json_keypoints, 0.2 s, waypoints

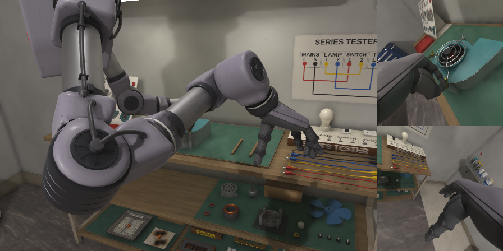R 381 -360 335, 0 0 -100, 100 0 0, 96, tips 15 -12 123, 26 105 124, 5 106 125, -16 106 122, -40 102 103. L 403 365 117, 0 0 -100, 55 -84 0, 0, tips 16 -40 121, 21 -50 121, 5 -44 70, -11 -40 62, -27 -38 56. Base. Camera 12 -866 667, 28 88 -38, 94 -33 -8
{"right": {"points": [380.7, -359.9, 454.6, 322.5, -360.2, 334.7, 438.5, -360.0, 334.5], "thumb": [15.0, -12.1, 123.0], "index": [25.9, 105.5, 124.4], "middle": [5.0, 106.4, 125.3], "ring": [-16.1, 106.2, 121.7], "little": [-39.7, 102.1, 103.2]}, "left": {"points": [402.8, 364.6, 237.0, 408.1, 356.7, 116.9, 397.1, 373.4, 117.0], "thumb": [15.8, -40.1, 121.5], "index": [20.7, -49.7, 121.0], "middle": [5.0, -43.5, 70.3], "ring": [-11.4, -40.1, 62.5], "little": [-27.1, -37.6, 56.5]}, "base": [0.0, 0.0, 0.000]}

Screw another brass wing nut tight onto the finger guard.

{"right": {"points": [380.1, -360.0, 454.6, 321.9, -360.3, 334.6, 437.9, -360.2, 334.5], "thumb": [15.0, -12.0, 123.1], "index": [25.9, 105.4, 124.4], "middle": [5.0, 106.3, 125.3], "ring": [-16.1, 106.2, 121.8], "little": [-39.7, 102.0, 103.2]}, "left": {"points": [400.7, 365.4, 237.0, 406.7, 355.1, 116.9, 394.4, 376.6, 117.0], "thumb": [15.2, -31.8, 124.5], "index": [21.8, -60.9, 125.2], "middle": [5.0, -43.5, 74.0], "ring": [-11.4, -40.1, 66.0], "little": [-27.1, -37.6, 59.9]}}
